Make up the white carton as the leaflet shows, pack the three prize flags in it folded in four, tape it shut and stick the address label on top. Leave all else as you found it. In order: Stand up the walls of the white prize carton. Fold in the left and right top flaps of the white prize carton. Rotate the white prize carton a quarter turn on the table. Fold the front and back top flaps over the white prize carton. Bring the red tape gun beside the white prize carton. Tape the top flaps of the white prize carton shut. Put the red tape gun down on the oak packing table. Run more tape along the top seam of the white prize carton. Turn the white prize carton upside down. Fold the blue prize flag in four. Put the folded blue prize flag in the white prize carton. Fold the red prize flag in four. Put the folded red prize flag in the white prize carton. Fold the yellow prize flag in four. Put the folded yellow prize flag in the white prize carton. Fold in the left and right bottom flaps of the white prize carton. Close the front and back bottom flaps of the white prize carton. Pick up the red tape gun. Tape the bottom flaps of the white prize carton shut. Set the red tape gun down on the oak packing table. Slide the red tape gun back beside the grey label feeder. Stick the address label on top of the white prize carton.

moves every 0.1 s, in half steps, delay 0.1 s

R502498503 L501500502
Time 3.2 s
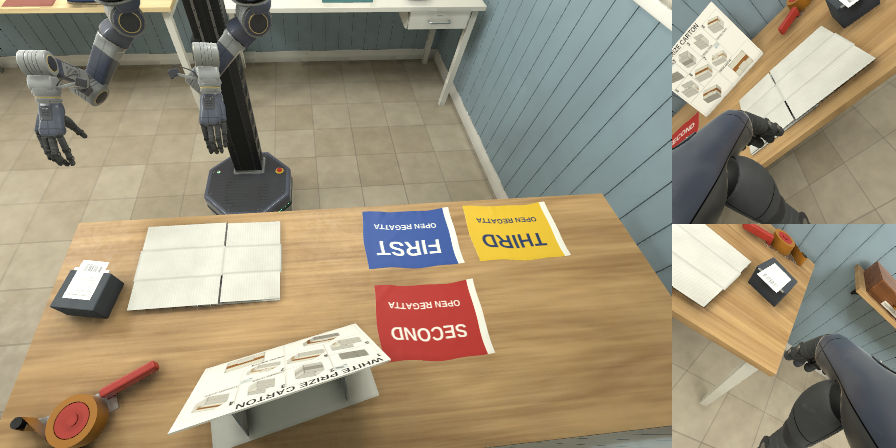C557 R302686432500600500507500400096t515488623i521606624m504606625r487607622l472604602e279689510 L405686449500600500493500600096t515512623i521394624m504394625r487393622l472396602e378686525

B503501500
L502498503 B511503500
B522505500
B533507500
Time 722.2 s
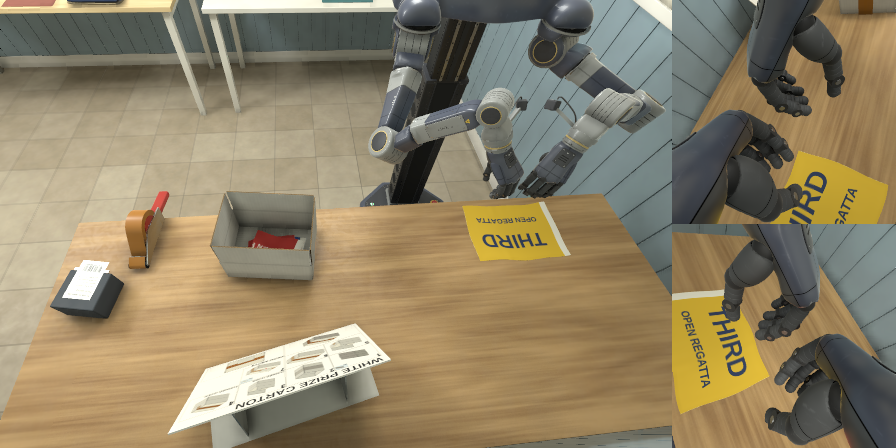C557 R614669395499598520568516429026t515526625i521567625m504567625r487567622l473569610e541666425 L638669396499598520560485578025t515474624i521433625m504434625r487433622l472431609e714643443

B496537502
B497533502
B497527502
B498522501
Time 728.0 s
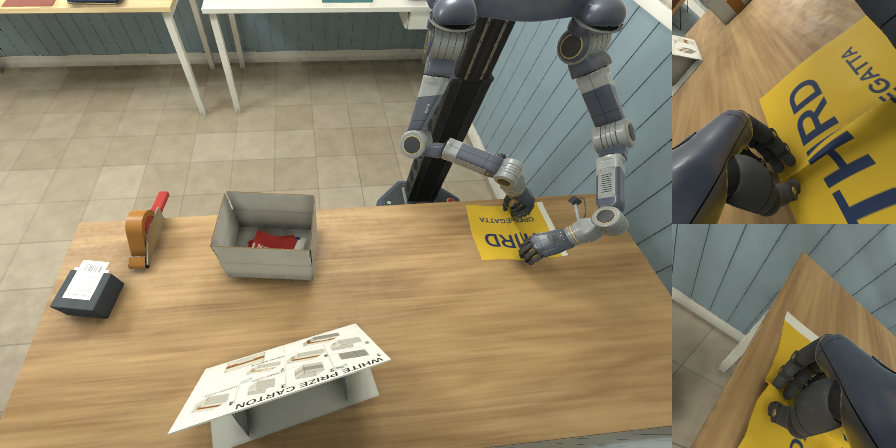C557 R662733421500600500600500507010t515534624i521562625m504557625r487559622l472558610e571690455 L665733375500600500600500507012t515468624i521441626m504440625r488444622l472440609e717668444

Rt500505500i500494500m500495500r500494500l500494500 L501502502t500495500i500506500m500505500r500506499l501505500
Rt500506500i500493500m500495500r500494500l500494499 L501504502t500495500i500506499m500505500r500505500l500505500
Rt500507499i500498499m500495500r500494500 Lt500495500i500507499m500505500r500504500l500505500
Rt500505499i499496499m500497500r500495500 Lt500494500i500506499m500505500l500505500
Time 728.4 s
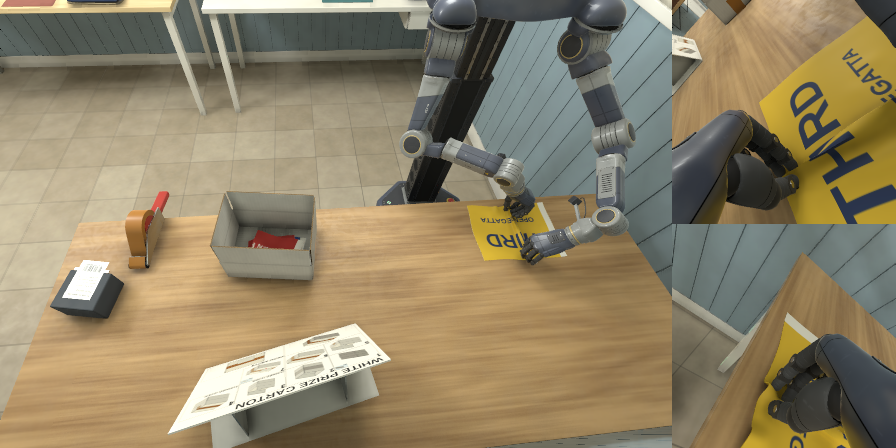C557 R662733420500600500600500507006t514535626i522560627m504551626r487551622l472551609e570691455 L665733375500600500600500507002t515463625i521447626m504445625r488451622l472446609e717668444

Rt501511497i499490498m501497499 Lt500493500m500505500l500504500
Rt502516495i499487497m501496498 L500504503t500498499i500505498m500505500
Rt502521493i499486495m501495497 L500504503t500495498m500501499
R500502503i499490496 L500504503t501489496i499507497m500503498
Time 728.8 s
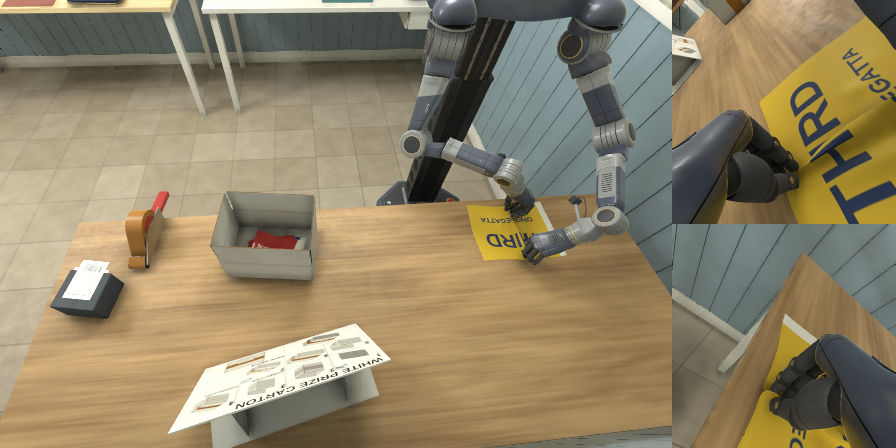C557 R662733421500600500600500507000t515539625i521555626m504551626r487547622l472550609e570690455 L665733375500600499600500507000t515462626i522449626m504449626r487453621l472451609e718668444

Lt501483495i498509497m501503498
Lt501481494i498511496m501505498
hold
Lt502481493
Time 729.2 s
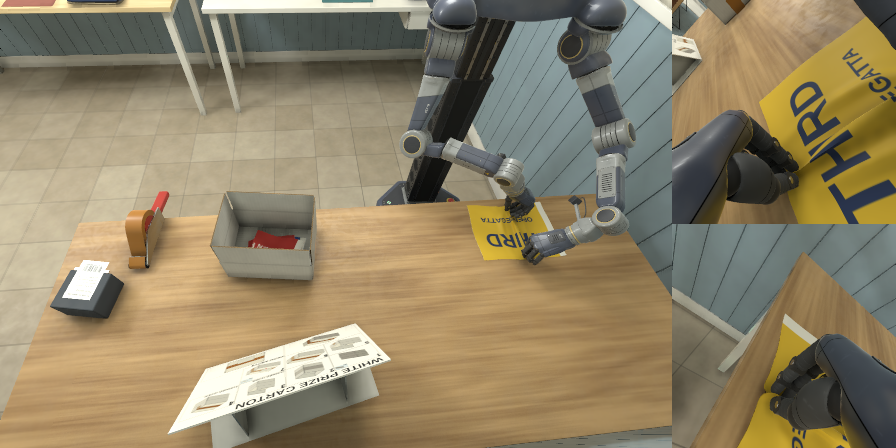C557 R662733421500600499600500507000t515540625i521555626m504551626r487547622l472550609e570691455 L665733375500600500600500507000t515461625i522448626m504448626r487453621l472451609e718668444

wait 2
R500476503 L500478503
R501450502 L500454503
R501440502502500499500 L501440502501500502500
R502440503 L501438502
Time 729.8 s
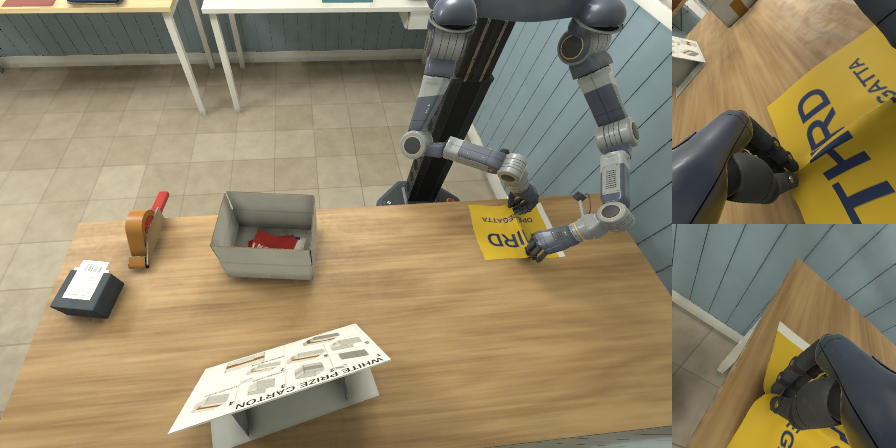C557 R662726420500600500600500506000t515540625i521554626m504552626r487547622l472550609e570690454 L665726375500600500600500507000t515461625i522448626m504449626r487453621l472451609e719667444

R504440502 L504440502
R506440501 L507442502e517474492
R508442501 L508442501
R508442501 L508442501
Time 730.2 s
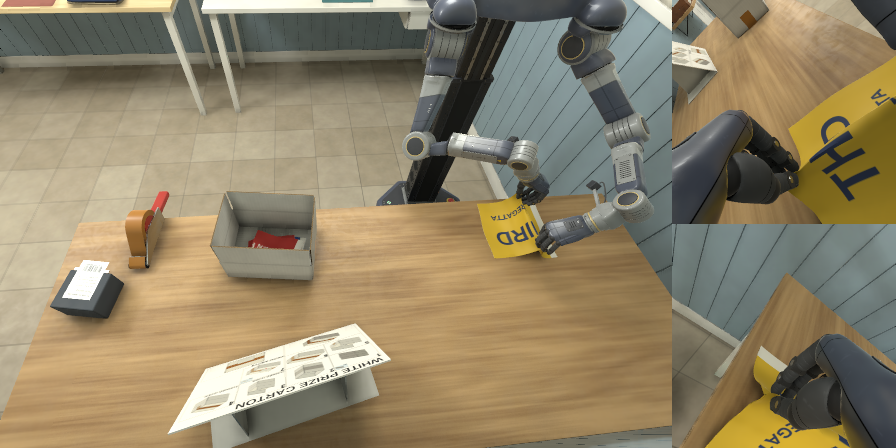C557 R664711420500600500600500506000t515540625i521554626m504552626r487547622l472550609e572685447 L667712375500600500600500507000t515461625i522448626m504449626r487453621l472451609e724661443

R508442501 L508442501
R508442501 L508440501
R510442503 L508442501
R508442501e512468463 L510442503e511470492
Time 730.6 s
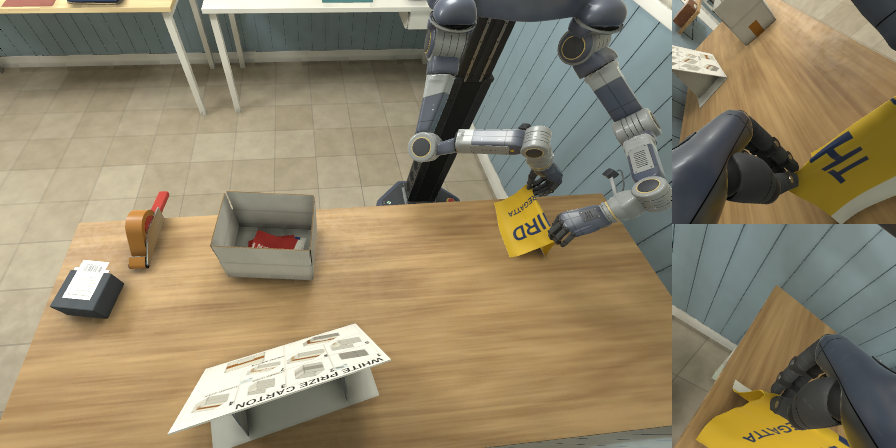C557 R665700420500600500600500507000t515540625i521554626m504552626r487547622l472550609e574682441 L669700375499600500600501506000t515461625i522448626m504449626r487453621l472451609e726658442

R508442501 L510442503
R508446501 L508446501
R504466502 L504466502
hold
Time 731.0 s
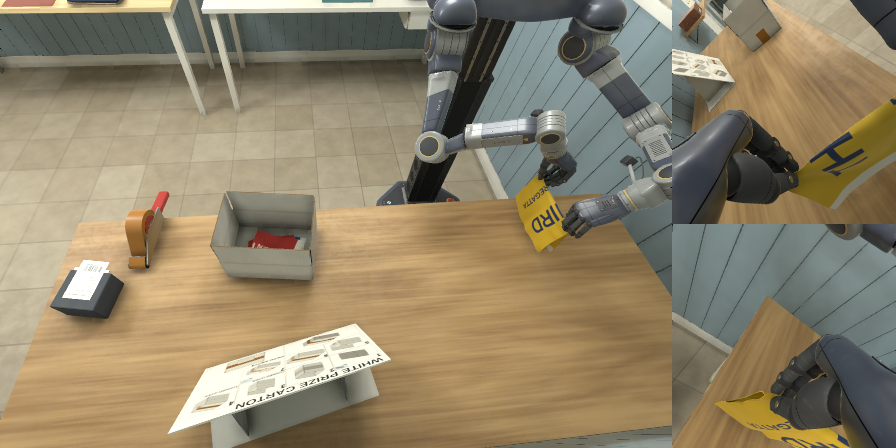C557 R668688420500600500600500507000t515540625i521554626m504552626r487547622l472550609e577675434 L671688375499600500600501506000t515461625i522448626m504449626r487453621l472451609e729652441

hold
hold
hold
hold
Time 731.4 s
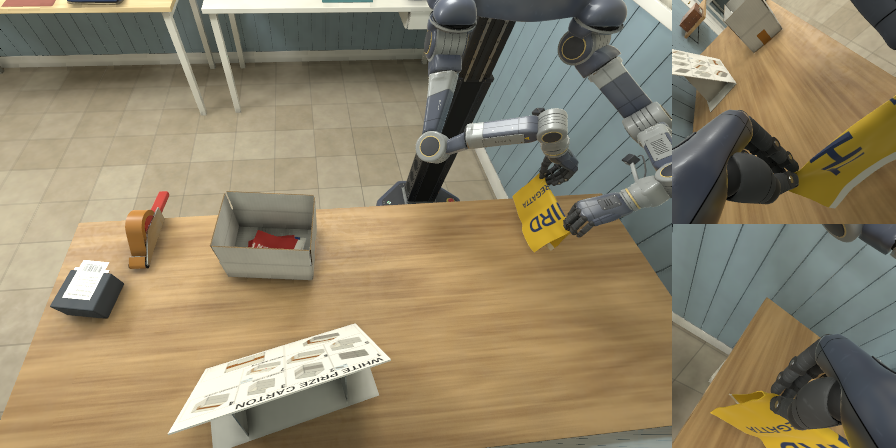C557 R668688420500600500600500507000t515540625i521554626m504552626r487547622l472550609e578674433 L671688375499600500600501506000t515461625i522448626m504449626r487453621l472451609e729651441

hold
hold
R498522504 L497522502
R497544502 L496544501
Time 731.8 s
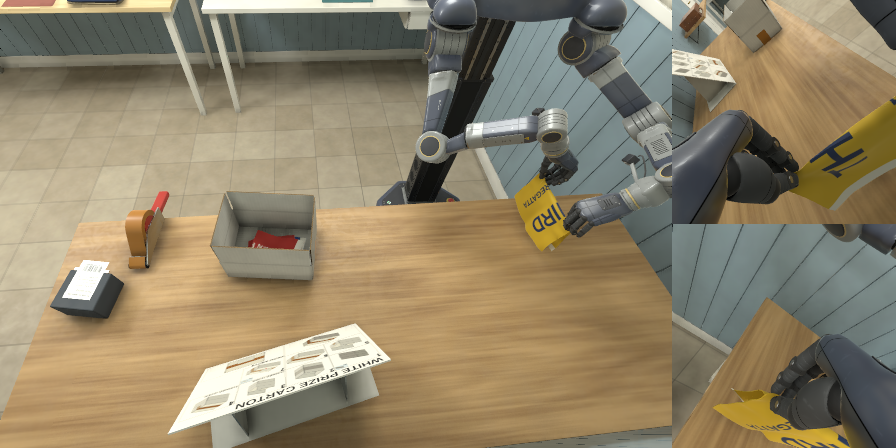C557 R668688420500600500600500507000t515540625i521554626m504552626r487547622l472550609e578674433 L671689375499600500600501506000t515461625i522448626m504449626r487453621l472451609e729651441

R488550501 L488550501
R477546500 L478546501e486516498
R470542500 L468540501e484510492
R463538501 L463536501
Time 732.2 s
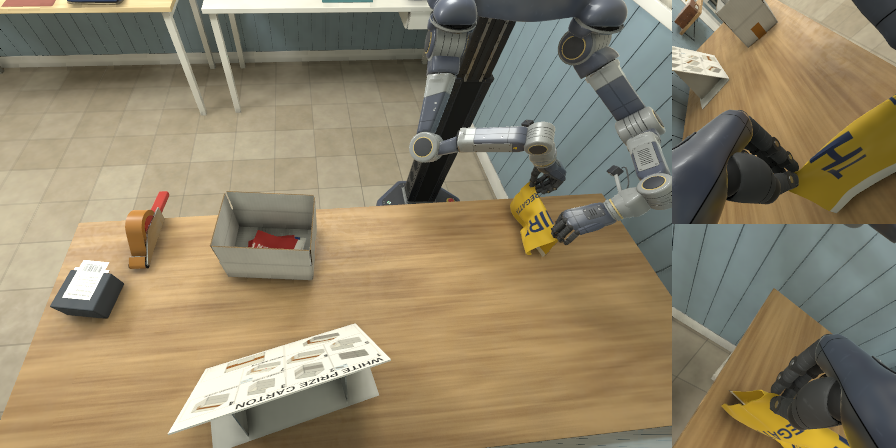C557 R665699420500600500600500507000t515540625i521554626m504552626r487547622l472550609e574680439 L668700375499600501600501506000t515461625i522448626m504449626r487453621l472451609e727656442

R462536499 L462536499
R462538499 L463538501
R463538501 L463538501
R464536499 L464536499
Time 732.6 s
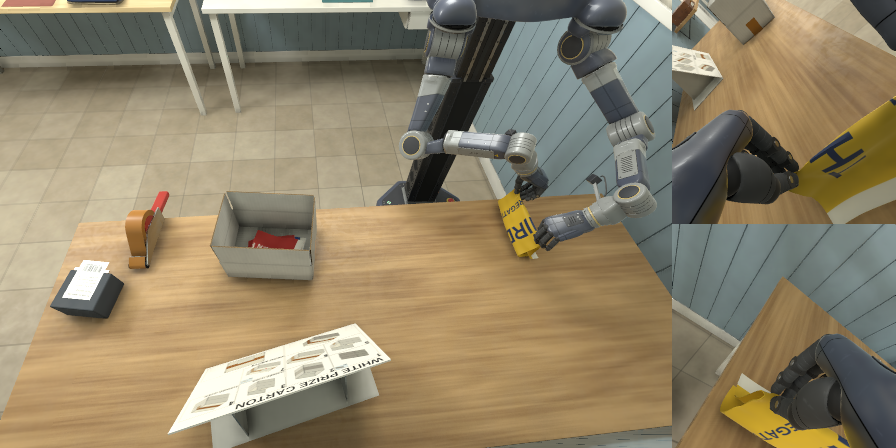C557 R655709419501600500600499507000t515540625i521554626m504552626r487547622l472550609e568687450 L658709374499600501600500506000t515461625i522448626m504449626r487453621l472451609e721660440

R464538499 L464536499
R462538499 L463536501
R462538499e481512532 L462536499
R463538501e484510532 L462536499
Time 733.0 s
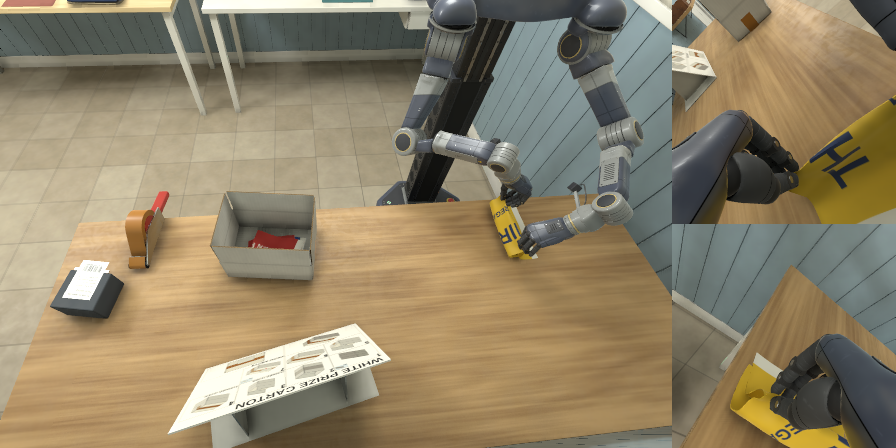C557 R648716419501600500600499507000t515540625i521554626m504552626r487547622l472550609e565690457 L651717374499600501600500506000t515461625i522448626m504449626r487453621l472451609e716662439

R464536499 L464536499
R464536499 L464536499
R462536499 L463534501
R460534500 L460532500
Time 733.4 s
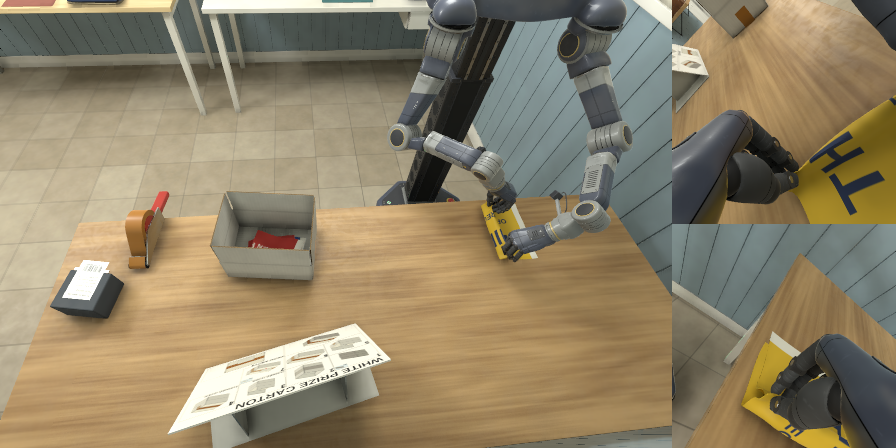C557 R640725418501600500600499507000t515540625i521554626m504552626r487547622l472550609e562693465 L643725373499600501600500506000t515461625i522448626m504449626r487453621l472451609e709665437

R456528498 L456528498
R456522498t502516494 L457520500t502482494m500504498e463496485
R473512501t501510496i500496498m500498498r500504500l500504501 L473510501t501489496i499506498m500500499r500495501l499496501
Rt501497499i500505500m499507499r499514501l499510501 L491502502t500502498i500492500m500492499r500489501l499490501
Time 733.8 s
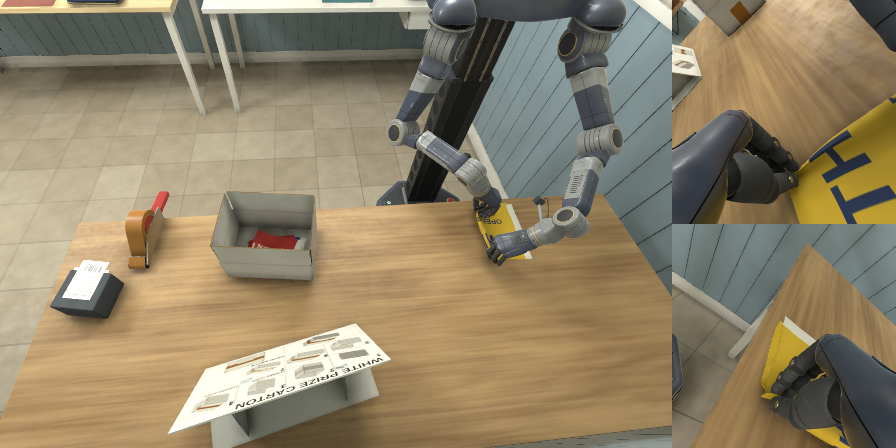C557 R631731418501600500600499506000t515540625i521554626m504552626r487547622l472550609e562695473 L634731373500600501600500506000t515460625i522448626m504449626r487453621l472451609e701665435

Rt500489500i500511500m500511499r500516500l500515501 Lt500511499i499488500m500488500r500484501l500485500
R501498502t500487500i500511500m500513499r501510499 Lt500513500i500486499m500487500r500490499
Rm500508500r501507499l501506499 Lm500492500r500492499
Rt500496500l501505499 Lt500504500i500496500r500495500l501495500
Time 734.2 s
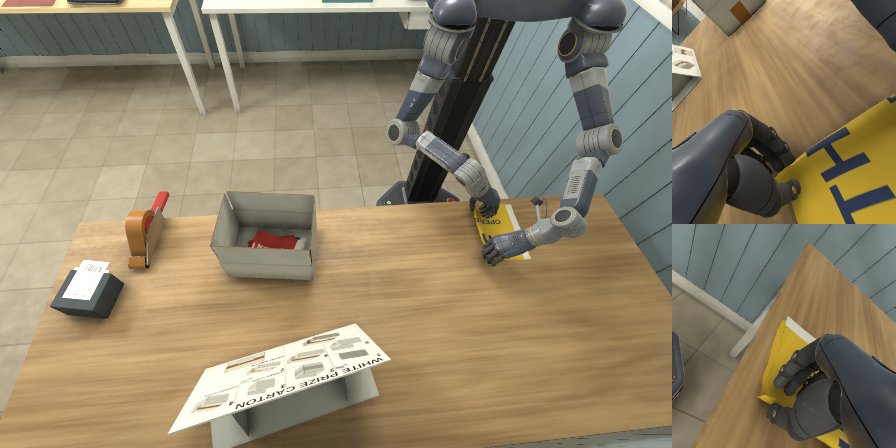C557 R631731418500600500600500507022t515528624i521565625m504565625r488563621l472565610e562695474 L634731373499600500600501506022t515472624i521435625m504435625r487437621l472436609e700665434

Lr500496500
R500496503 L500494503i500501500
R500478503i500499500 L502468503
R498460501 L508444504500498500500
